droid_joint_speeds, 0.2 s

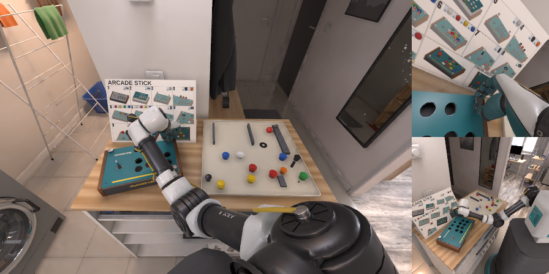R joints 39 -5 77 -32 -89 45, 602 -265 75, 0 1 -100, 66 -75 -1, 13, tips 16 34 124, 24 61 125, 7 62 126, -10 41 57, -21 41 51. Torso joints 364. Base. Head -38 42. Camera 72 -54 611, 57 -46 -69, -61 -79 2

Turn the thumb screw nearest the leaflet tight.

[0.08, -0.04, -0.18, -0.19, -0.10, 0.42, 1.00, -0.001, -0.051, 0.016, 0.006, 0.035, 0.010, 0.003, 0.041, 0.017, 0.000, 0.000, 0.000, 0.000, 0.000, 0.000, 0.000, 0.000, 0.000, 0.00, 0.00, 0.00]
